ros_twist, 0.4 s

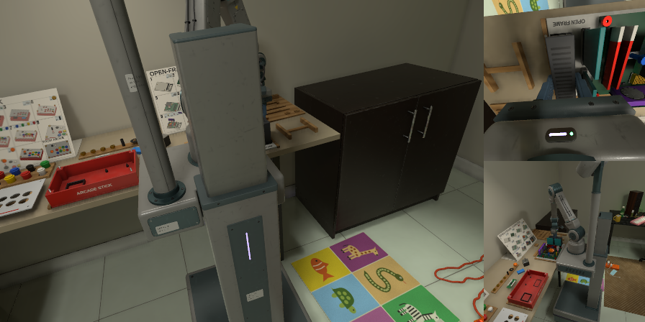R 348 -226 88, 0 1 -100, -4 100 1, 40. Base. Camera -646 92 544, 83 -19 -52, -29 -95 -11

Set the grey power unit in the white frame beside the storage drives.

twist: {linear: {x: 0.001, y: 0.000, z: -0.022}, angular: {x: 0.00, y: 0.00, z: 0.00}}
gripper: {position: 0.029}
cmd_vel: {linear: {x: 0.000, y: 0.000}, angular: {z: 0.000}}
